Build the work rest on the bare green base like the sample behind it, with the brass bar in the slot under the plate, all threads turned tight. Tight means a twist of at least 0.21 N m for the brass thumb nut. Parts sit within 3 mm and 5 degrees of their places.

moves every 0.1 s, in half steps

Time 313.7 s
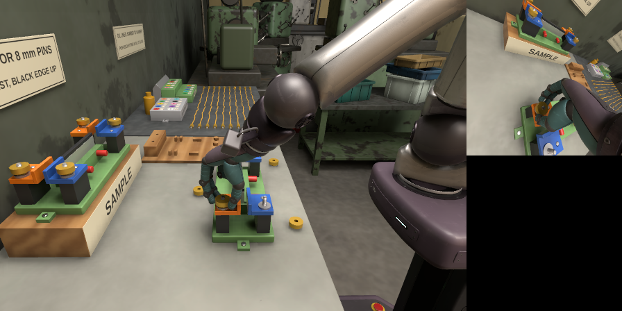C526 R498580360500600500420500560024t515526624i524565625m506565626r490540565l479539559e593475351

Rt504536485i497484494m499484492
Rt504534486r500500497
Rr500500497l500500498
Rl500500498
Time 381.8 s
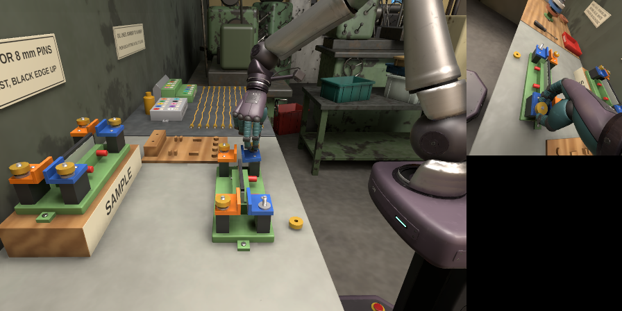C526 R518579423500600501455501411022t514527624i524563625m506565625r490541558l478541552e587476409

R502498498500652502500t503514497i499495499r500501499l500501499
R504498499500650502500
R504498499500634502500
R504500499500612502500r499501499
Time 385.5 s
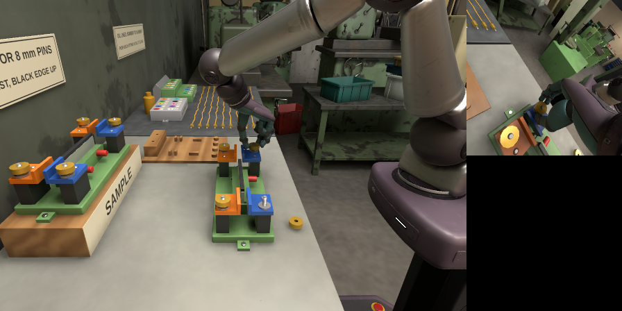C526 R517578422500600500584500555028t516525624i524568626m506569625r490543555l478542551e559487362

R504496499500360500500t500499500
R502498498500350500500i500502500r500499502l500499501
R502498498500346500500t499500500r500498506l501498505
R500500498500346500500t499499500r500499505l501499504
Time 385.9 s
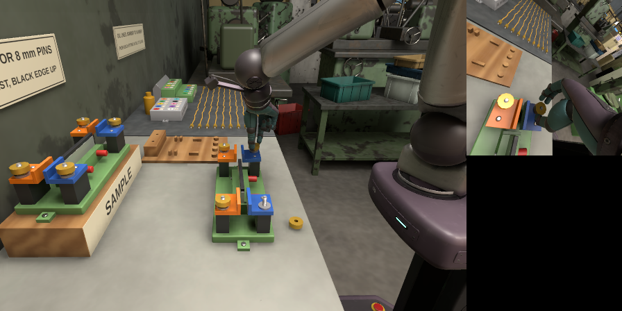C526 R518578423500600500518500598031t516524624i524570626m506570625r490541559l478540553e578477363

R501500496500346500500r500497505l501499506
R503502494502362500500r500498504
R503500494502388502500l501499504
R503500496502410502500r500500502l500500502
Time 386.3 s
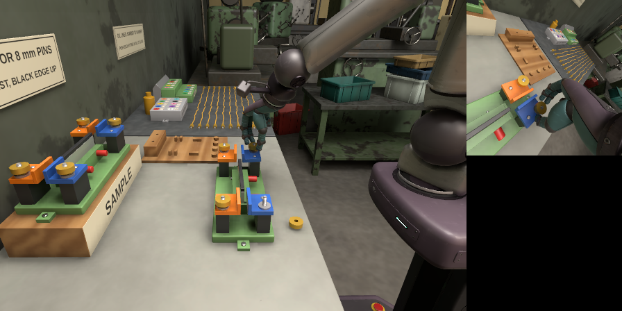C526 R518578422501600500449501586032t515523624i524570626m506570625r490539564l479539558e596470373

R502498498500424502500r500500502
R502498500500432500500r500501502l500500501
R502498502500442502500
R502498502502448502500
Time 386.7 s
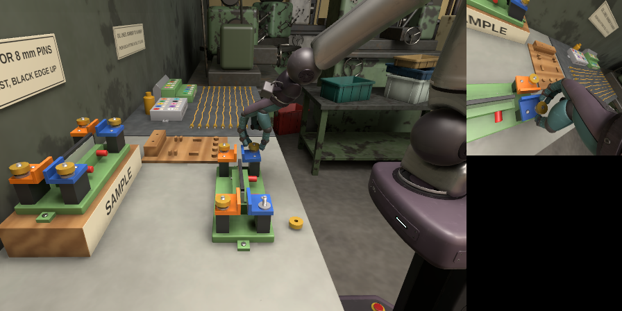C526 R518578422501600499421501561032t515523624i524570625m506570625r490540566l478539560e601469379

R502498502502454502500
R502498502502456500500
R502498502502458500500e508500526
R502498502500458500500
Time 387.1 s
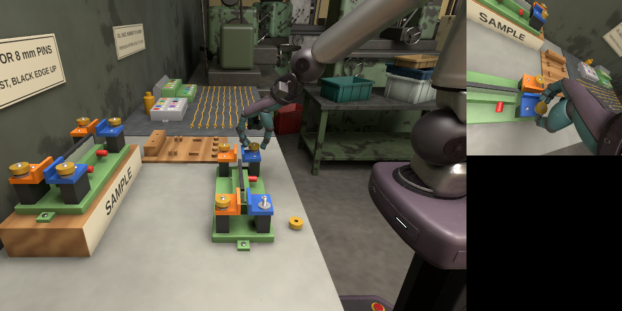C526 R518578422501600500409501541032t515523624i524570625m506570625r490540566l478539560e603469382

R502498502500456500500
R502498502500446502500
R500498500500436502500e490502535
R498496502500428502500
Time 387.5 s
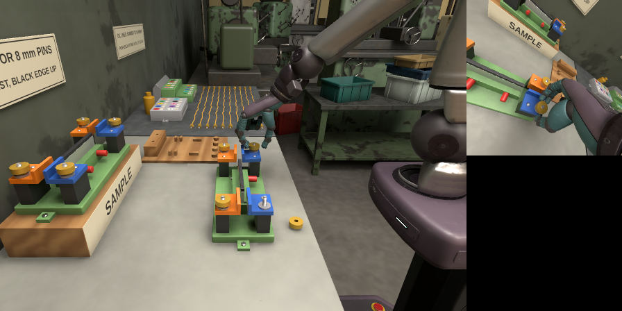C526 R518578422501600500401501512032t515523624i524570625m506570625r490540566l478539560e602469386

R498496502500420502500
R500496502500398502500
R502498502500376502500
R502498502498360502500
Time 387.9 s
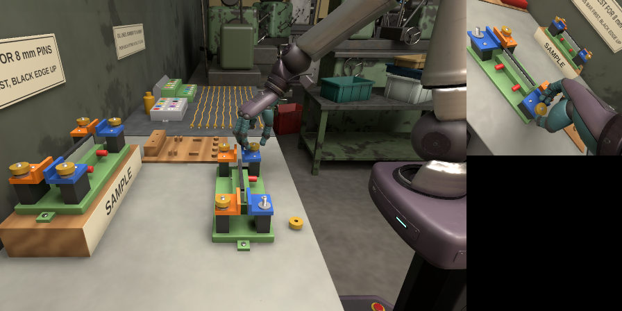C526 R518578422501600501410501456032t515523624i524570625m506570625r490540566l478539560e597470395

R501500504498354502500
R503500505498350500500
R503502505500350500500
R503502505500350498500
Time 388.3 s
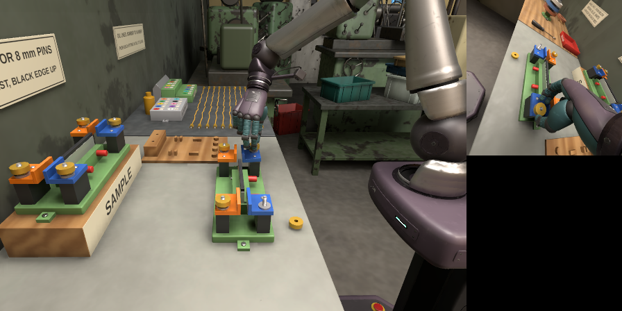C526 R517578422499600500473500404032t515523624i524570625m506570625r490540566l478539560e586477410

R504504503500350498500
R502504502500348498500
R502504502500356498500
R500504500500396498500
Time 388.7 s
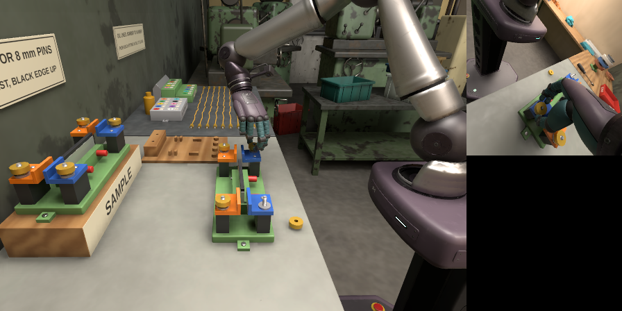C526 R518579423499600500551500414032t515523624i524570625m506570625r490540566l478539560e574485417

R500502500500440498500
hold
hold
hold
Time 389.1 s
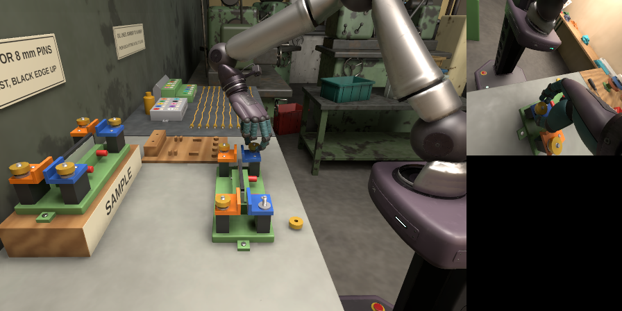C526 R517579423500600499565500424032t515523624i524570625m506570625r490540566l478539560e570487417

hold
Rt500505500i500495500m500495500
hold
Ri500494500m500495500
Rt500499500m500495500
Rt500504499i499497499m500498499
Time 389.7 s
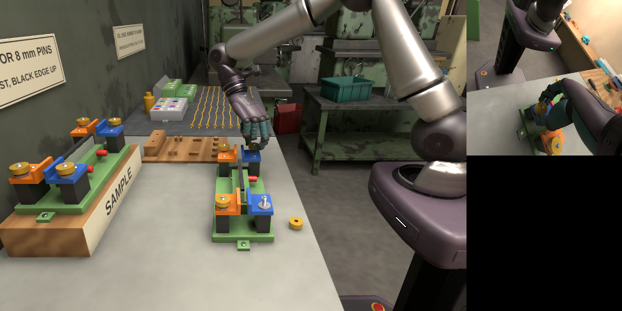C526 R517579423500600500565500424025t515526624i524566626m506565626r490540566l478539560e570487417

Rt501509498i499496498m500497498r500500497l501500498
Rt501514497i499494498m500496498
Rm500495498r500500497l501501497
R502498498502526500500i499493498m500494498r500500497l501500497
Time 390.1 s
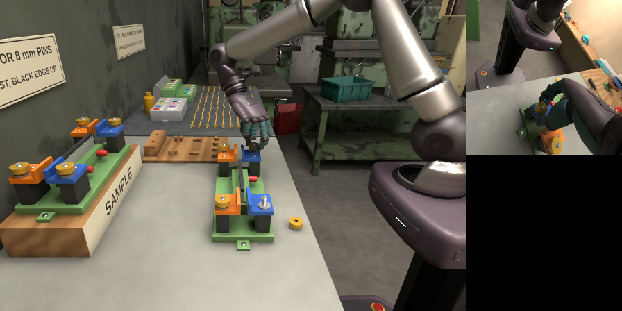C526 R517579423500600500565500424022t515528624i524566625m506565625r490540563l479540557e570487417

R504498499502570500500r500500497
R504498499500612500500r500500497l500500498
R504498499500636502500r500500497l500500498
R504498499498648502500
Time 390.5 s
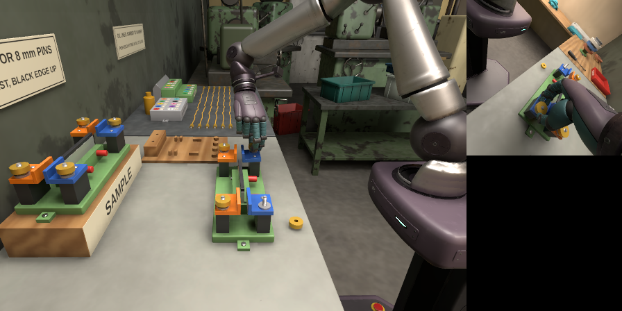C526 R518579423500600501512501401022t514528624i524565625m507565625r490540560l479540554e577483416

R504498499498650502500t503512497i499494499r500501497l500501498
R504498499498652500500
R502498498500652500500
R502498498500654500500t504513496r500501499l500501498
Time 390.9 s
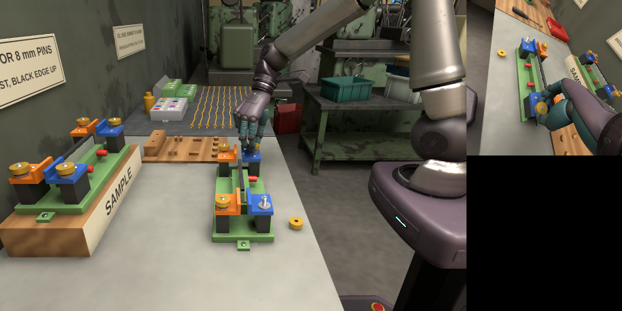C526 R517579423501600500434501425022t514528624i524565625m507565625r490541557l478541552e589475407

R504498499500654502500
R504498499500640502500
R504498499500620502500t504513497r499501499
R505498497500600502500
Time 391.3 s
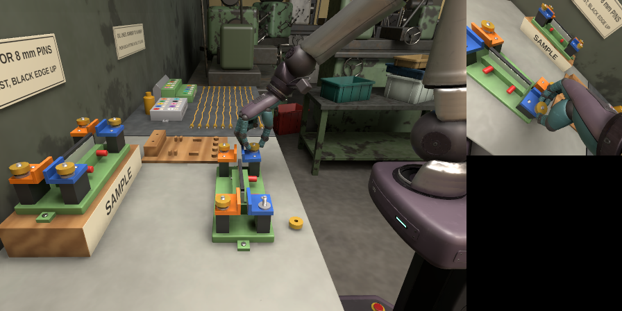C526 R518579423501600500401501490022t514528624i524565625m507565625r490542556l478541551e599470393

R505500497502588500500
R505500497502572500500
R503498496502558502500
R503500496502548502500t504511497i499492498m499493498r500501500e503498468
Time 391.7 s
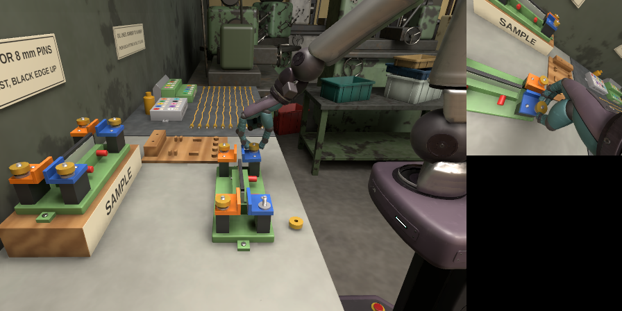C526 R518579423501600500404500530022t515529624i524566626m507566625r490542556l478541551e603469386

R501500496500544502500
R501500496500542500500
R501500496500542500500
R501500496500540500500
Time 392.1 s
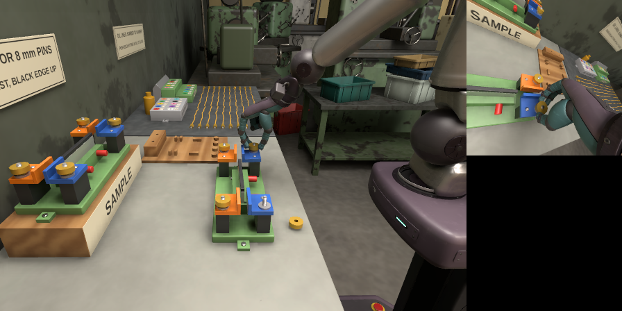C526 R518579422500600499414500551021t515529624i524566626m506566625r490543556l478541551e602469382

R501500496500544500500
R500500498502552500500
R500500498502560498500e476504462
R500498498502566498500
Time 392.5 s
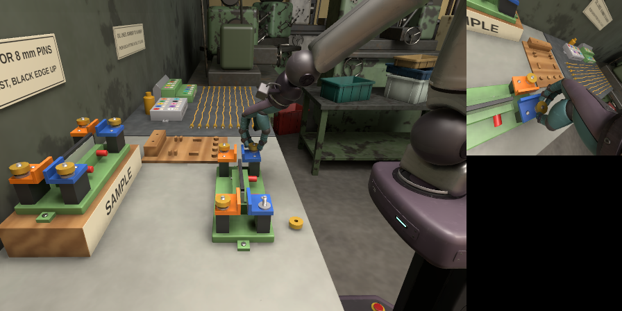C526 R518579422500600499432501574021t515529624i524566626m506566625r490543556l478541551e600469378

R500498498502570500500
R500498498502592500500
R500498500502616500500
R498498500502636498500
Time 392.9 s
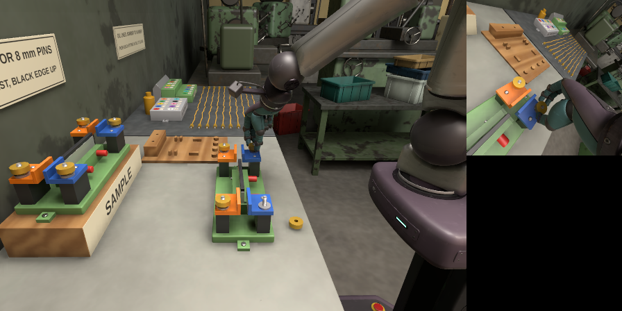C526 R518579423499600499479501598021t516529624i524566626m506564625r490543556l478541551e592471370

R498498498502646498500e375552431
R498500498500650498500i498492498m500496498
R498500498500652498500
R500500498500652500500
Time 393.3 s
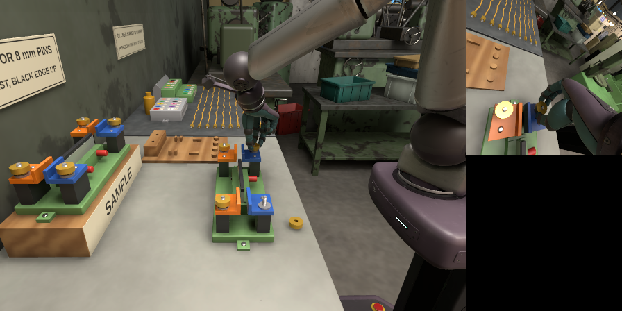C526 R518579423499600500558500581022t515528624i524565626m506564625r490543556l478541551e572480360

R500500500498646500500
R500500500498608498500
R500498500498564498500
hold
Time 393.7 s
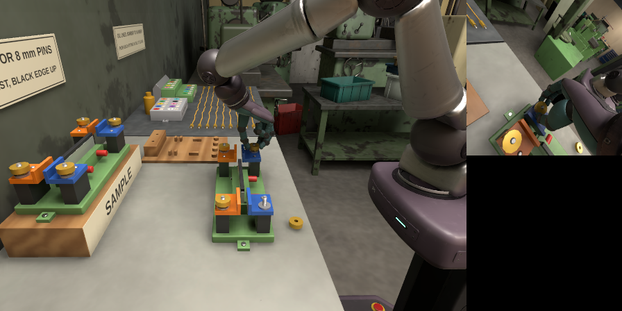C526 R517579422500600501593500538021t515528624i524566626m506564625r490543556l478541551e557489361

hold
hold
hold
R500496500t501506499i499496499m500498500
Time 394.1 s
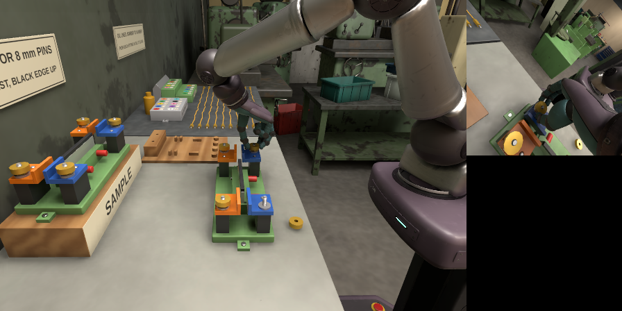C526 R517579422500600500594500535022t516528624i524566626m506564625r490543556l478541551e556490361

R500494500500492500500t500501500i500499500m500499500
R502494500500452500500t500498500i500502500m500502500
R502494500500408500500t500496500i500504500m500504500
R502494498500374500500t500496500
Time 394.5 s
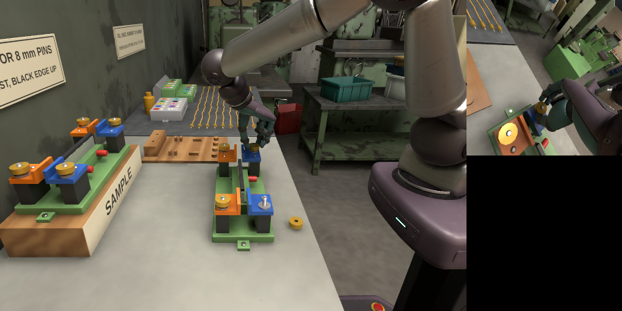C526 R517578423500600500579500561028t515526624i524569626m506568625r490543556l478541551e560487360

R502494498500358500500
R502496498500350500500r500499502l500499501e630428533
R502498498500348500500t500499500m500501500r500498504l501497503
R503500496500348500500r500499503l501498505
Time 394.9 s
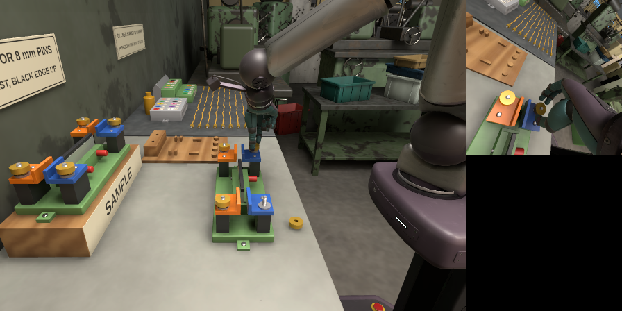C526 R517578423500600500510500600031t515524624i524570626m506569625r490541559l478539553e580476363

R503502496500352500500r500499506
R503502494502374500500
R505500497502398500500r500499505l500501503
R504500499502418502500l500500504
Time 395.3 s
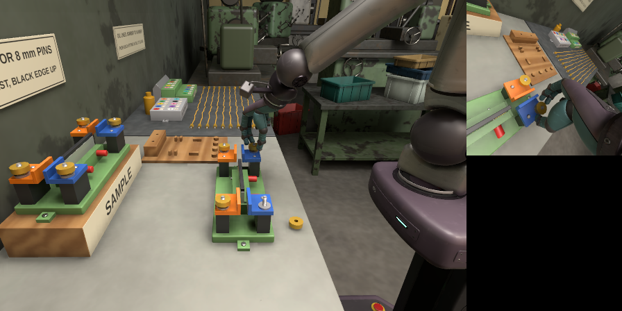C526 R517578422501600500449500586031t515524624i524570626m506570626r490541564l479539556e596470374

R504500501500428502500
R502500500500436502500r500500501
R502498502500444502500
R502498502502452500500i500501499
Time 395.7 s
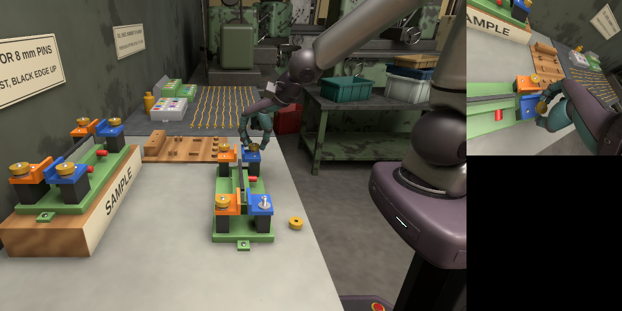C526 R518578422500600499419501559031t515524624i523569626m506570626r490540566l478539560e602469379

R500498502502456500500
R500498502502458500500m501500500
R502498502500458500500i501501500
R502498502500458500500e506500527
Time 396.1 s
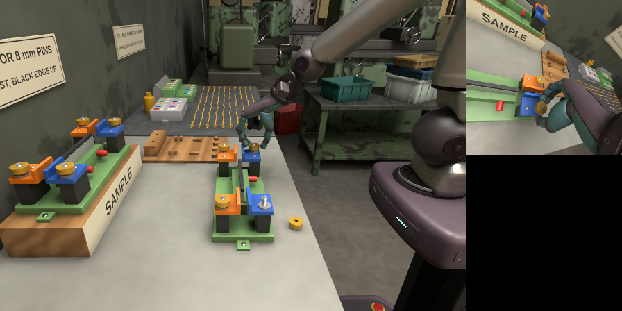C526 R518578422501600500408501539031t515524624i524570625m506570626r490540566l478539560e603469382

R500498500500452500500i501501501
R500498502500442502500i500501501
R500498500500430502500
R498496502499426504500
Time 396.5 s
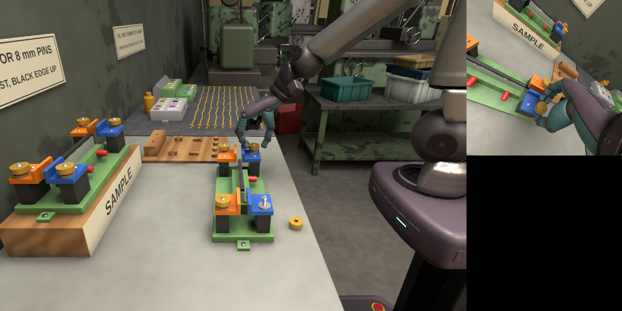C526 R518578422501600500400501508032t515524624i524571626m507570626r490540566l478539560e602469387

R498496502500412502500
R500496502500390502500
R500498502500370502500e442524586
R501500504498356502500m500501500
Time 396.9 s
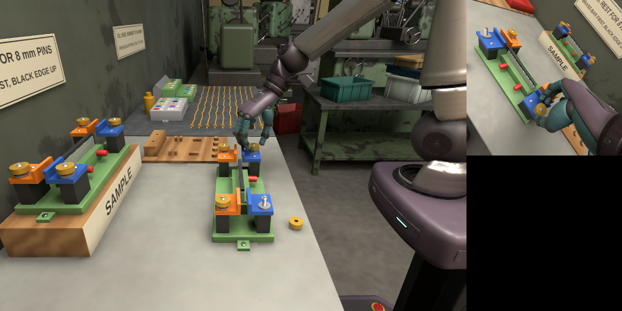C526 R517578422500600501414501449031t515524624i524571626m507569625r490540566l478539560e596471396

R503500505498352500500
R503502505498350500500
R503502505500350500500
R504504503500348498500
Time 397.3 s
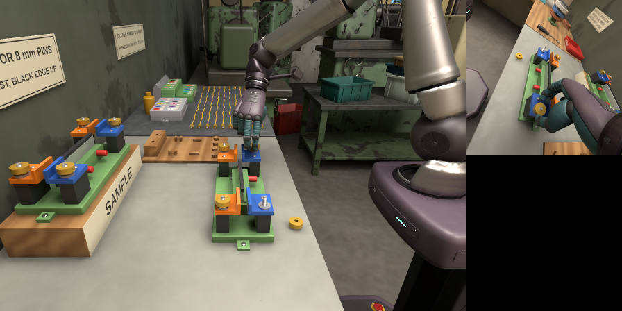C526 R517578422499600500481500402032t515524624i524571626m507571625r490540566l478539560e584478411

R502504502500348498500
R502506502500348498500
R500506502500370498500
R500504500500414498500
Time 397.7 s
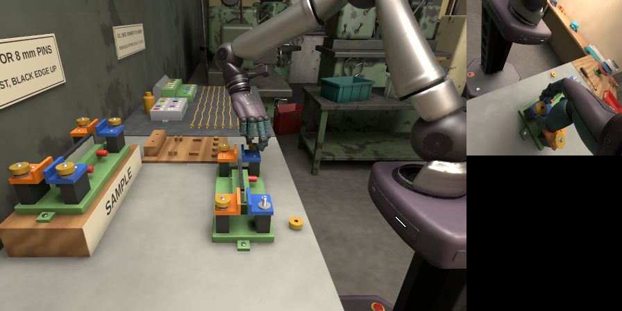C526 R517579423499600499550500413032t515524624i524571626m507571625r490540566l478539560e572485417

hold
R502500500
hold
hold
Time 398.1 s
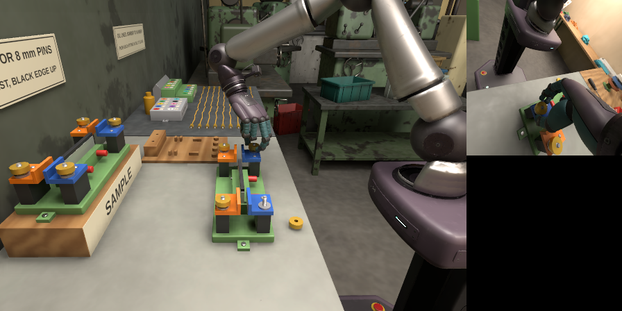C526 R517579423500600500565500424032t515524624i524571626m507571625r490540566l478539560e570487417

Rt500504500i500494500m500495500
hold
Rt500504500i500494500m500495500
Rt500504500i500493500m500494500
Rt500502499i499497499m500498499
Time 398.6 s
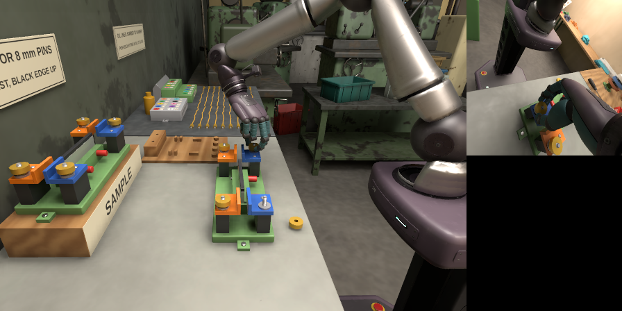C526 R517579423500600500565500424023t515527625i524565626m507566626r490540566l478539560e570487417

Rt500507498i499496498m499496498r500500498l501500498
Rt501512497i499494498m499495497r500500497
Rt501512497i499494498l501500497
R502498498500506500500t501512497i499493498m500494498r500500497l501500497
R502498498502544500500r500500497
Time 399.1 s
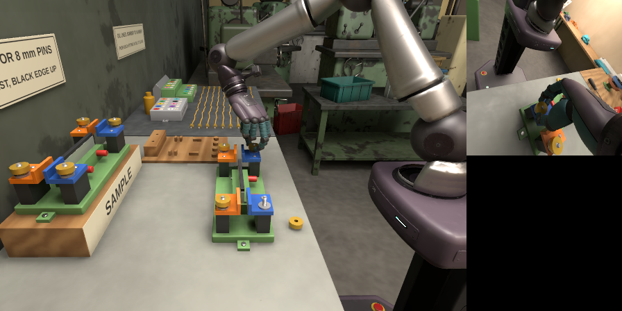C526 R517579423500600500565500424022t515528624i524564625m506566625r490540563l479539557e570487417

R502498498502590500500l501500498
R502498498500626502500r500500497l500500498
R504498501500644502500
R502498498500652502500r500501497l500500498
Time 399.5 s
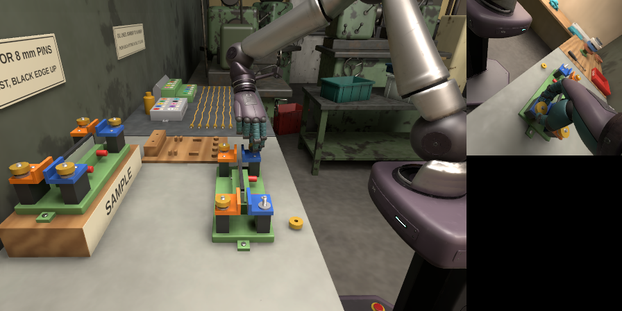C526 R518579423500600501512501401022t515528624i524564625m506565625r490540560l479539554e578482416

R502498498500654500500
R502498498498656502500r500501498l500501498
R502498498498654502500
R504498499500654502500
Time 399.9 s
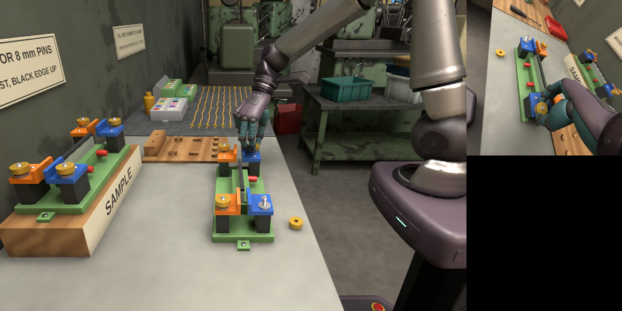C526 R517579422500600500433500426022t514527624i524563625m506565625r490541557l478540552e590474405

R504498499500652500500t502513497i499495499r500501499l500501499
R502500500500630500500
R502500502502602502500
R502502502502580500500t505513497r499501499l500501500
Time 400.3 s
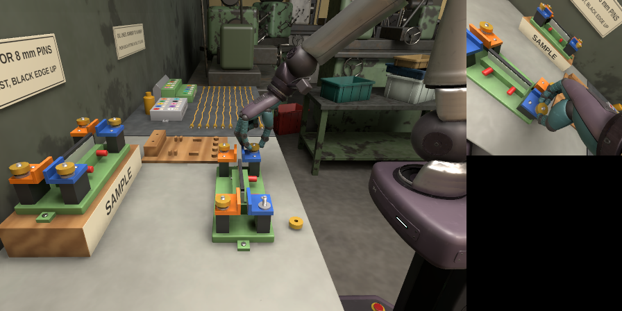C526 R518579422500600500400500491021t513528624i524563625m507566625r490542556l478541551e600470391

R504502503502570500500
R504502501500564498500
R502502500500556500500e505498466
R502500500500548500500t502510497i499493498m500491497r500501500
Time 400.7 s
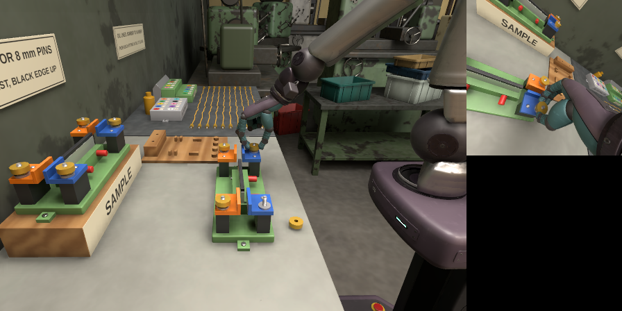C526 R518579422500600500404500528021t516530624i524564626m506567626r490542556l478542551e603469386

R502500498500542500500
R502500500500540500500
R502500500500540500500
R502500500500540500500e485500469
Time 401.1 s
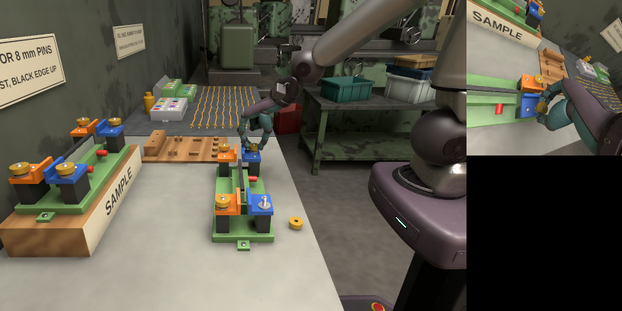C526 R518579422500600499413500550021t515529624i524564625m507567626r490543556l478542551e602469382

R502500500502540498500
R502500500502544498500
R502500500502558498500
R502500500502572498500
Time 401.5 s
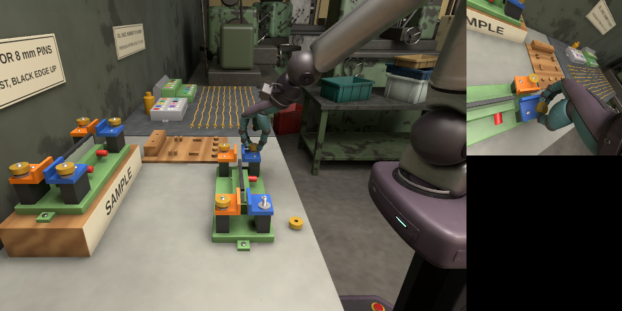C526 R518579422499600499425500566021t515530624i524564625m507567626r490543556l478542551e599469376

R502500500502582498500e452514446
R502500500502602498500
R502500500502624498500
R502500500502642498500
